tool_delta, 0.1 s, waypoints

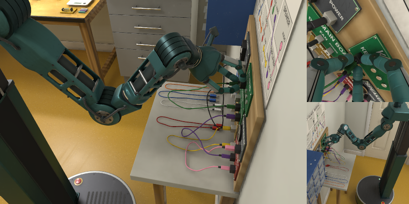R 201 476 562, 82 58 -2, 16 -25 -95, 17, tips 0 -17 152, 14 8 152, -15 9 153. Camera 746, -4 69 72, 100 6 0

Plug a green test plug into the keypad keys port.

R493494492489504505501t500500500i501500500m500500500
